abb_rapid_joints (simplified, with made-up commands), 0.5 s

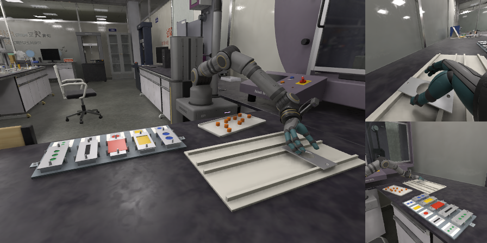R joints 1 60 23 71 70 -57 1, 721 21 842, 82 3 -57, 12 -98 12, 67, tips 13 -1 104, 18 79 105, 4 79 105. Torso joints 459. Base. Camera 1048 -503 1112, -87 34 -35, 37 93 -1
MoveAbsJ [1.1,59.8,23.5,71.5,70.1,-57.1,0.8], v10, fine, tool0;
g_MoveTo 67.4;
Set_thumb [12.7,-1.0,104.4];
Set_index [17.7,78.7,105.4];
Set_middle [3.6,79.3,105.3];
Set_torso [459.1];
Set_base [0.0,0.0,0.0];

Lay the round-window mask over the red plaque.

MoveAbsJ [0.8,61.7,23.0,70.9,69.1,-56.7,2.7], v40, fine, tool0;
Set_thumb [12.8,-0.9,104.4];
Set_index [17.7,78.8,105.4];
Set_middle [3.9,79.9,105.4];
Set_base [0.0,-0.1,0.0];
